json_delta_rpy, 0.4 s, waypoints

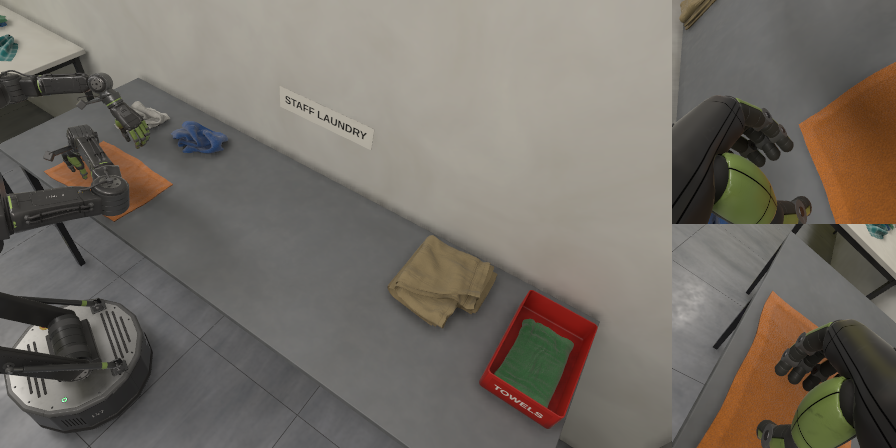R 292 187 151, -1 1 -100, -32 95 1, 43, tips 15 18 124, 21 76 125, 4 76 125, -13 76 122, -27 79 109. L 496 264 152, 2 0 -100, -39 92 -1, 43, tips 15 -18 124, 21 -76 125, 4 -76 125, -13 -76 122, -28 -79 109. Base. Camera 340 -1243 1235, 40 54 -74, 84 -54 6

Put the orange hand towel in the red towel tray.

{"right": {"position": {"x": 0.5, "y": -0.2, "z": -0.1}, "thumb": {"thumb_x": 0.1, "thumb_y": -0.1, "thumb_z": 0.0}, "index": {"index_x": 0.0, "index_y": 0.1, "index_z": 0.0}, "middle": {"middle_x": 0.0, "middle_y": 0.1, "middle_z": 0.0}, "ring": {"ring_x": 0.0, "ring_y": -0.5, "ring_z": 0.0}, "little": {"little_x": 0.1, "little_y": -0.2, "little_z": -0.2}}, "left": {"position": {"x": 0.5, "y": -0.1, "z": -0.1}, "thumb": {"thumb_x": 0.1, "thumb_y": 0.1, "thumb_z": 0.0}, "index": {"index_x": 0.0, "index_y": -0.1, "index_z": 0.0}, "middle": {"middle_x": 0.1, "middle_y": 0.1, "middle_z": -0.1}, "ring": {"ring_x": 0.0, "ring_y": 0.6, "ring_z": -0.1}, "little": {"little_x": 0.0, "little_y": -0.2, "little_z": 0.0}}, "base": {"forward": -41.9, "left": 49.6, "turn_left": 0.9}}
